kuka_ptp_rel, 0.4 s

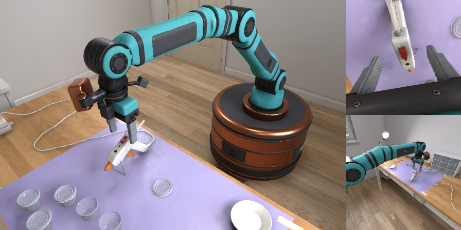R joints 46 42 47 0 90 -5, 749 -707 119, 0 0 -100, 65 76 0, 72. Camera 1299 -570 567, -81 1 -58, 4 100 -4

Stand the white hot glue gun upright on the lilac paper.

PTP_REL {A1 0.05, A2 -2.00, A3 -1.84, A4 0.00, A5 3.85, A6 -0.05}
